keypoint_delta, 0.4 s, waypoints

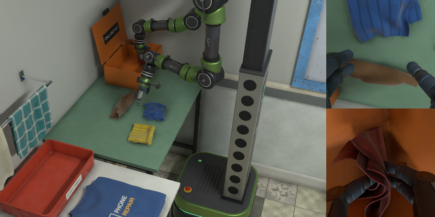R -95 1322 2288, 25 84 48, 38 -54 75, 0, tips 0 -8 142, 12 9 145, -12 10 145. L -101 1297 1807, -15 97 20, -34 14 -93, 79, tips 0 49 145, 12 -48 146, -12 -47 147. Base. Camera 1401, 1 60 80, 100 -1 0

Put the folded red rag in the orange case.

R496516479496497507491501501t500513493i500488495m500488495 L500500500498501496501500504t500500500i500500500m500500500
